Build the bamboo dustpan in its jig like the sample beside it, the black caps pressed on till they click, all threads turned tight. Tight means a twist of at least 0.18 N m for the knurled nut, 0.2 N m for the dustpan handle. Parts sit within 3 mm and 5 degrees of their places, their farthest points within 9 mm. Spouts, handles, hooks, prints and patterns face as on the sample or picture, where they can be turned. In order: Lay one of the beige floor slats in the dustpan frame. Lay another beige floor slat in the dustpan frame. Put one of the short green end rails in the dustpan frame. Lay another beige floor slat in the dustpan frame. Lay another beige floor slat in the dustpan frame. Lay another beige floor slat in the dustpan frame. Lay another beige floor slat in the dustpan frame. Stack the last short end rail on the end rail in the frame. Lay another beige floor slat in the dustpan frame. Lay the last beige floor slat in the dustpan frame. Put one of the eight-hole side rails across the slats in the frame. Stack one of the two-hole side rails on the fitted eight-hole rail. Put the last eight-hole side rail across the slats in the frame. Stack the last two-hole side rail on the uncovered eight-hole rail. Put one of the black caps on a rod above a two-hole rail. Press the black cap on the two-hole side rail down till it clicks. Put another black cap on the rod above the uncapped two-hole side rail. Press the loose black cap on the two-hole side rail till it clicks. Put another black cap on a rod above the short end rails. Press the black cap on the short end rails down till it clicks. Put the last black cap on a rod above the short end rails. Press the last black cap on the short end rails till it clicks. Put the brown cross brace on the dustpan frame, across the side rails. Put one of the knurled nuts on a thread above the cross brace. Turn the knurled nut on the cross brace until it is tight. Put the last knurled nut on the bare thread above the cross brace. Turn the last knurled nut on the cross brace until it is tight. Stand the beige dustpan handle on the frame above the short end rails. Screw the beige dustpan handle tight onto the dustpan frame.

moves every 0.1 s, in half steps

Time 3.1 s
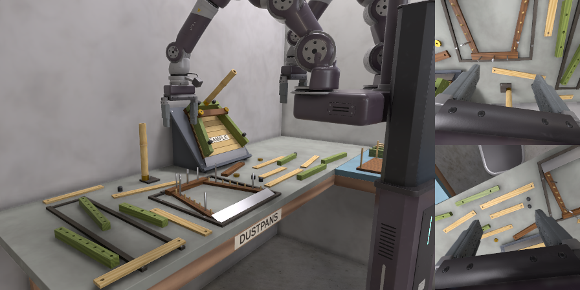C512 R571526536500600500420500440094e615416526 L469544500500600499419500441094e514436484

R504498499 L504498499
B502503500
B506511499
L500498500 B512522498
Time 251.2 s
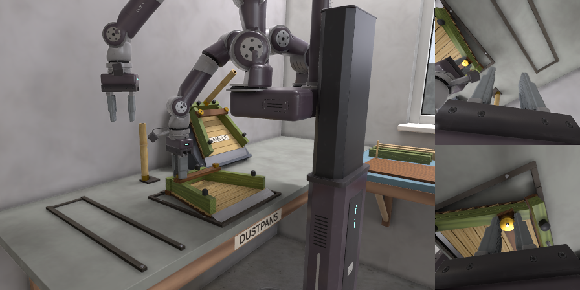C512 R468584488499600500439500579025e514478509 L431536466500600500400500494043e485433467

R504496499500500500500
hold
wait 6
R504496501500500500510
hold
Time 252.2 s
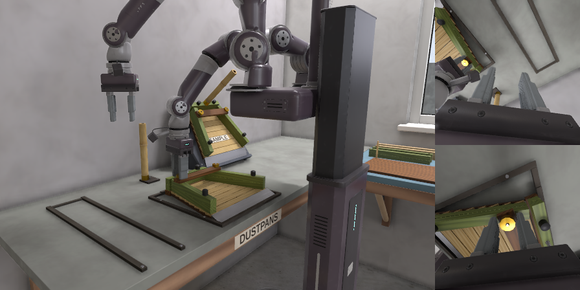C512 R468584488499600500438500579035e514478509 L431536466500600500400500494043e485432467

hold
hold
R504498499500476500500
R502498500500432500500
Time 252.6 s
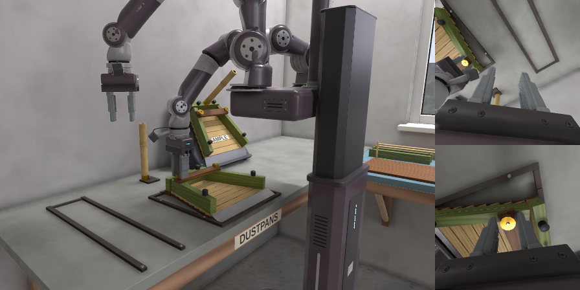C512 R468584488499600500429500571035e514478509 L431536466500600500400500494043e485433467

R502498500500398500500
R502498502500386500500
R504498501500384500500
R504498501500386500500
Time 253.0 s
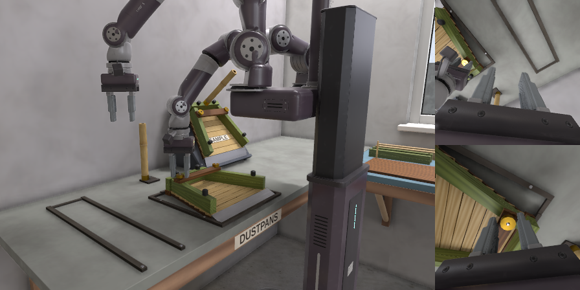C512 R468584488499600500400499498035e514478509 L431536466500600500400500494043e485433467

R502498500500386500500
R502498500500384500500
R502498500500384500500
R502498502500386500500
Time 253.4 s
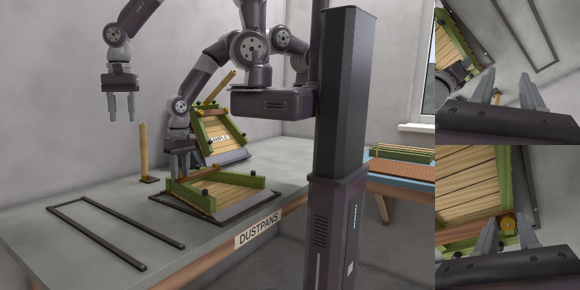C512 R468584488499600500434499425035e514478509 L431536466500600500400500494043e485433467

R502498502500386500500
R504498501500384500500
R504498499500384500500
R502498500500386500500
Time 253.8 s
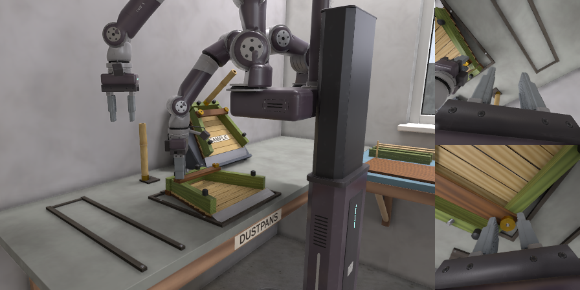C512 R468584488500600500510500401035e514478509 L431536466500600500400500494043e485433467

R502498500500386500500
R502498502500386502500
R502498502500384502500
R502498500500384500500
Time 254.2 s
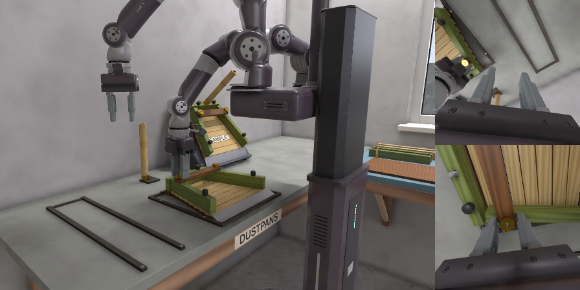C512 R468584488499600500580501440035e514478509 L431536466500600500400500494043e485433467

R502498500500386500500
R502498500500386500500
R502498502500386502500
R502498502500384502500
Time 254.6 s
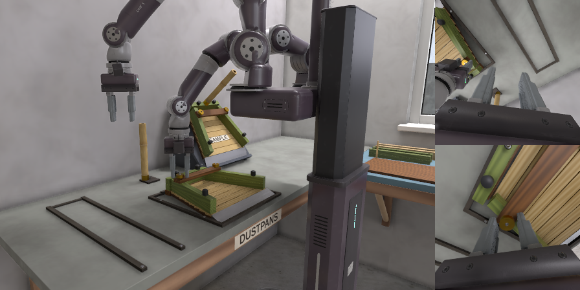C512 R468584488499600500598501517035e514478509 L431536466500600500400500494043e485433467

R502498500500384500500
R502498500502386500500
R502498500500386502500
R504498499500384502500
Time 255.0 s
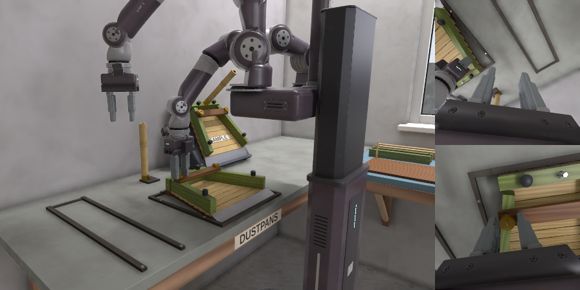C512 R468584488499600500554501584035e514478509 L431536466500600500400500494043e485433467

R502498502500384500500
R502498502500386500500
R502498502500410500500
R502498500500454502500
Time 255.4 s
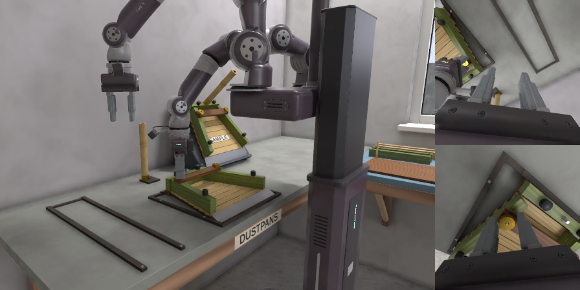C512 R468584488499600500486500599035e514478509 L431536466500600500400500494043e485433467

hold
R504498499500500500500
R504498501500500500482
hold
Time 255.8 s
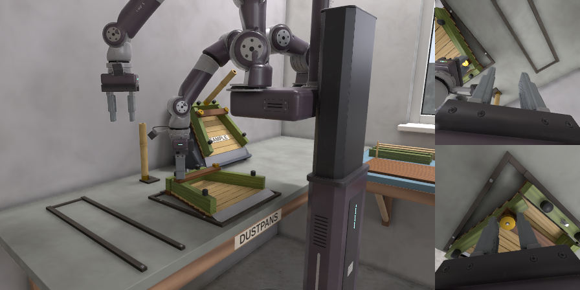C512 R468584488498600500485500599024e514478509 L431536466500600500400500494043e485433467

hold
hold
R502498500500526500500
R502498500500568500492
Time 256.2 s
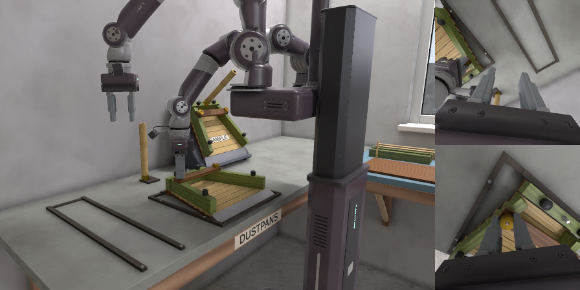C512 R468584488499600500497500600024e514478509 L431536466500600500400500494043e485433467

R502498500500602500500
R502498502500614500500
R502498502500614500500
R502498502498614500500
